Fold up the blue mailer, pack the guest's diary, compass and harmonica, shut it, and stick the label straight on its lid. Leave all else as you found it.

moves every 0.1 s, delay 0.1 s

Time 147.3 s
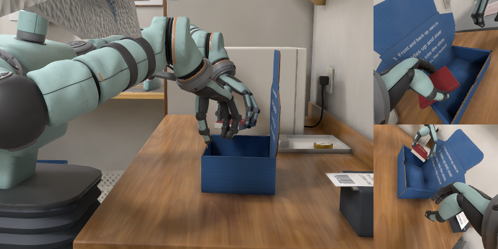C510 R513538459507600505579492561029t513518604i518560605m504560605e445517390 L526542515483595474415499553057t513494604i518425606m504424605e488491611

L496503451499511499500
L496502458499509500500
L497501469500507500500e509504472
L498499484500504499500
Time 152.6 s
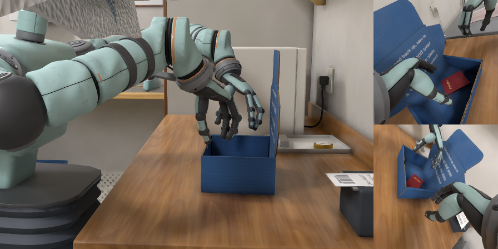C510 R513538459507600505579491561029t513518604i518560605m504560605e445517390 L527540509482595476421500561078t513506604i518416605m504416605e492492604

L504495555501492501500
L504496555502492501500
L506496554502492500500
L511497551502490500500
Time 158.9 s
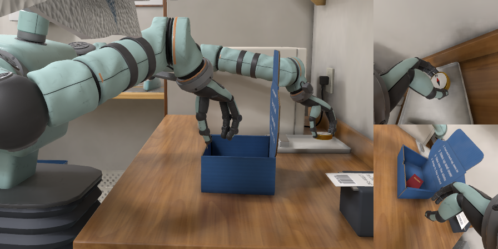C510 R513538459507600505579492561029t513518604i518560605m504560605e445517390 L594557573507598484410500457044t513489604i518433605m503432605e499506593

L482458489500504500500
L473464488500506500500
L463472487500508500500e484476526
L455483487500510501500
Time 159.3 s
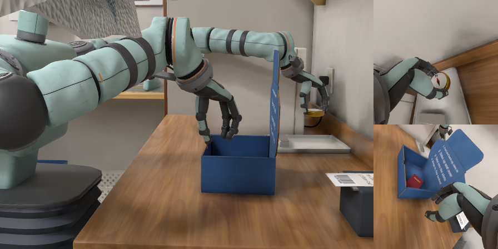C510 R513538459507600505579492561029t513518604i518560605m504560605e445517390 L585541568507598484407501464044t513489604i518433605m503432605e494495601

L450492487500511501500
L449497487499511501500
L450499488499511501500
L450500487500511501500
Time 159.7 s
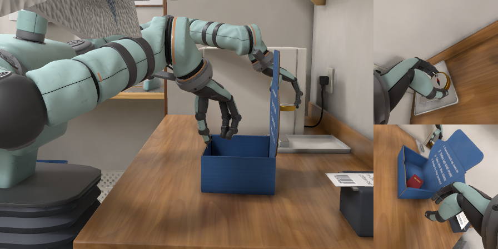C510 R513538459507600505579492561029t513518604i518560605m504560605e445517390 L566538563505598483403501478044t513489604i518433605m503432605e485488615

L449500486500511501500
L450499485500511501500
L452499482500511501500e488495510
L459502472500511501500e498493499
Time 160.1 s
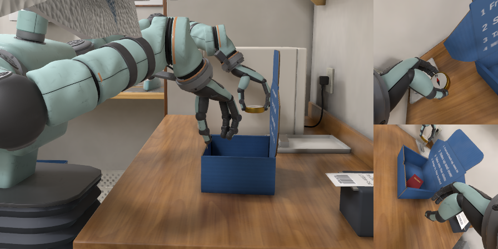C510 R513538459507600505579492561029t513518604i518560605m504560605e445517390 L541538556502598483400501496044t513489604i518433605m503432605e476486624

L469504462500511501500
L481505455500510501500
L491505452499508501500
L496505451499507501500
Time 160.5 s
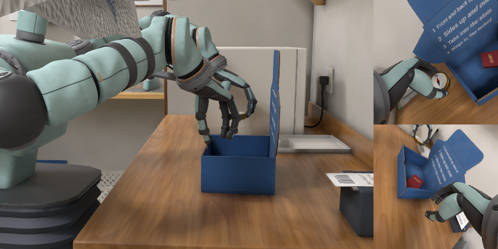C510 R513538459507600505579492561029t513518604i518560605m504560605e445517390 L530540538499599483401501511044t513489604i518433605m503432605e479484620

L498505452500507500500
L499504460500506500500
L499503470499504500500
L498501484
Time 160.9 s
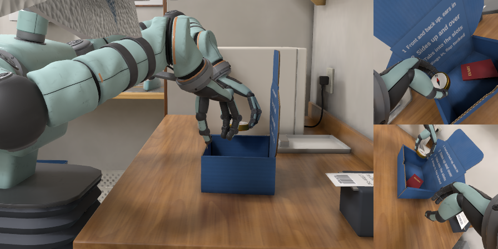C510 R513538459507600505579492561029t513518604i518560605m504560605e445517390 L530543519496599483402499521044t513489604i518433605m503432605e490485604

hold
hold
hold
hold
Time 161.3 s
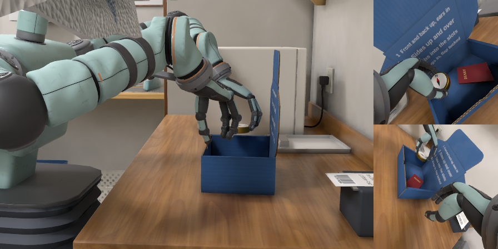C510 R513538459507600505579492561029t513518604i518560605m504560605e445517390 L529544516496598483402500521044t513489604i518433605m503432605e492486601

hold
L500498501
L500498502
hold
hold
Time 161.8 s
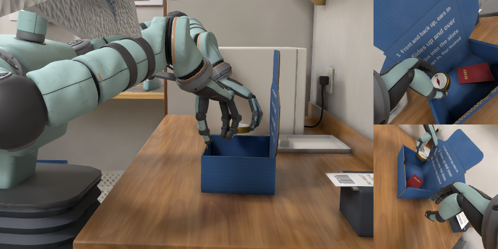C510 R513538459507600505579492561029t513518604i518560605m504560605e445517390 L530544516496598483402500521044t513489604i518433605m503432605e492486601

hold
L499510501
L499523501
L499530501
L499532501
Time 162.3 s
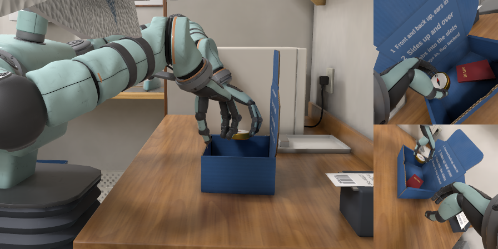C510 R513538459507600505579492561029t513518604i518560605m504560605e445517390 L530547517496598483402500521044t513489604i518433605m503432605e493489601

L499530501e506517495
L499525501
L498518500t500480497m502508499
L498512501
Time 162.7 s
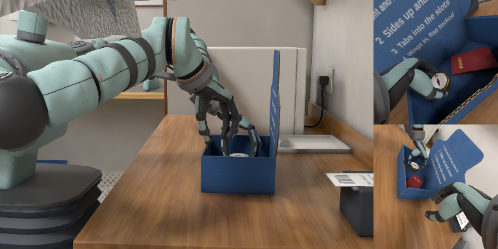C510 R513538459507600505579492561029t513518604i518560605m504560605e445517390 L530563517496598483402500521044t513489604i518433605m503432605e495496600

L499505501
hold
hold
hold
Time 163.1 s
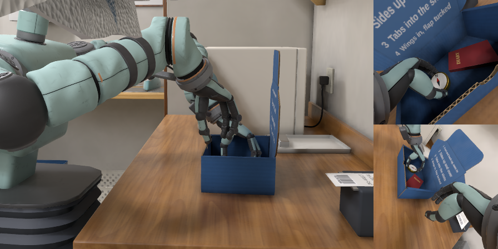C510 R513538459507600505579492561029t513518604i518560605m504560605e445517390 L530567517496598483402500521044t512489605i518433605m504432606e496499599

Lt502479496m500508498e500486493
Le499472485
L499498500e498469482
Le497469480
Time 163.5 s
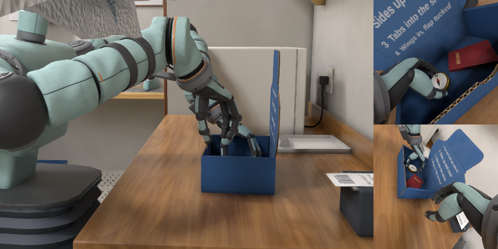C510 R513538459507600505579492561029t513518604i518560605m504560605e445517390 L530567517496598482402500521044t512489605i518433605m504432606e495493597

Le495469478
L499498501e495474480
Lt503480496e498489488
hold
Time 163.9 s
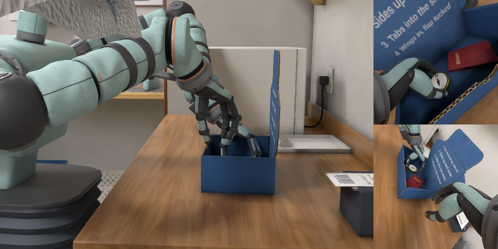C510 R513538459507600505579492561029t513518604i518560605m504560605e445517390 L530567517496598482402500521044t512489605i518433605m504432606e493480588

hold
Lt501489499i499507499m500504499
L499498501t499500500i500501500m500500501
Lt499501500i500499500m500499500
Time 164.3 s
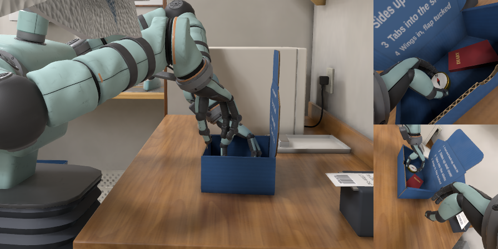C510 R513538459507600505579492561029t513518604i518560605m504560605e445517390 L530567517496598483402500521045t514489605i518433605m503432606e493479587

Lt499501500i500498500m500498500
Lt500501500i500498500m500497500
Lt500502500i500497500m500497500
Lt500507500i500492500m500492500
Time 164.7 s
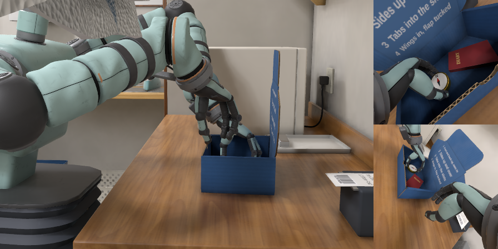C510 R513538459507600505579492561029t513518604i518560605m504560605e445517390 L530567517496598483402500521049t513492605i518431605m503430606e493479587

Lt500509500i500491500m500492500
hold
hold
Lt500501500
